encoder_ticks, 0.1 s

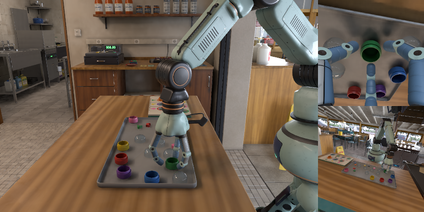R joints -45 39 91 -7 45 -41, 378 390 29, 0 1 -100, 0 100 1, 48, tips 0 -32 146, 28 16 146, -27 16 146. Torso joints 287. Base. Camera 177 991 389, 36 -89 -30, -93 -37 -1
1540,2487,3086,1971,2560,1583,48,0,-32,146,28,16,146,-27,16,146,287,0,0,2048

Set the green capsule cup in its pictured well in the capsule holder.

1541,2492,3087,1970,2552,1584,47,0,-33,147,29,17,147,-28,17,147,287,0,0,2048
